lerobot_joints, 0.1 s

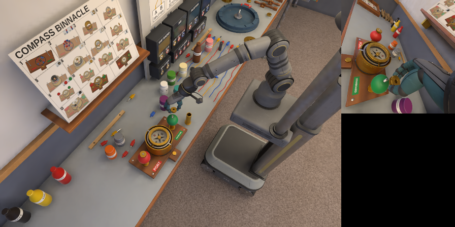R joints -44 21 3 98 0 24 2, 407 390 172, -3 3 -100, 71 71 0, 22, tips 13 21 104, 20 55 105, 6 56 105. Torso joints 527. Base. Camera 104 894 1069, 29 -45 -85, -83 -55 1
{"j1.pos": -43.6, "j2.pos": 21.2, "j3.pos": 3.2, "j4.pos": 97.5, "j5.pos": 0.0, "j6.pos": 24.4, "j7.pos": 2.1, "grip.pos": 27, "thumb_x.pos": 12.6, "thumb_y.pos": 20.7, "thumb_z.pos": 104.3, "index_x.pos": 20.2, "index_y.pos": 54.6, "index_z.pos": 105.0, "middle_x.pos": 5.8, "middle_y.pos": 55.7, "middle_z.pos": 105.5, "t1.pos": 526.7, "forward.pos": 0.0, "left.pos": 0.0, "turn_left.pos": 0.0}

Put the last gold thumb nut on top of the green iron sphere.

{"j1.pos": -47.9, "j2.pos": 23.1, "j3.pos": 0.8, "j4.pos": 95.9, "j5.pos": -4.3, "j6.pos": 24.0, "j7.pos": 6.4, "grip.pos": 9, "thumb_x.pos": 13.2, "thumb_y.pos": 34.8, "thumb_z.pos": 100.4, "index_x.pos": 19.1, "index_y.pos": 48.6, "index_z.pos": 103.7, "middle_x.pos": 5.3, "middle_y.pos": 47.2, "middle_z.pos": 102.3, "t1.pos": 526.8, "forward.pos": 0.0, "left.pos": 0.0, "turn_left.pos": 0.0}
